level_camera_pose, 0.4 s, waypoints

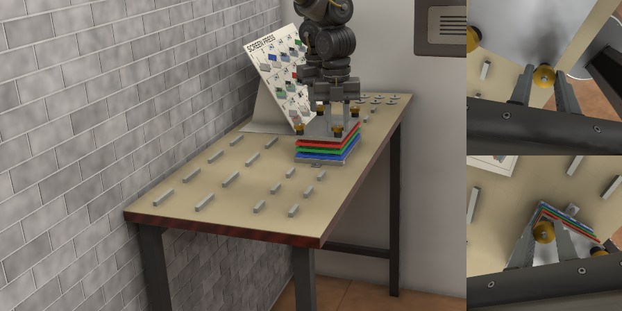R 201 469 1614, 0 100 0, 95 0 30, 27. L 220 469 1417, 0 100 0, 98 0 -18, 29. Base. Camera 569, -3 35 94, 100 9 0
R550617654500600500595500530027 L555617604500600500598500482029 B500500500

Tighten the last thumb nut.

R550617653500600500578500437021 L555617604500600500540500408019
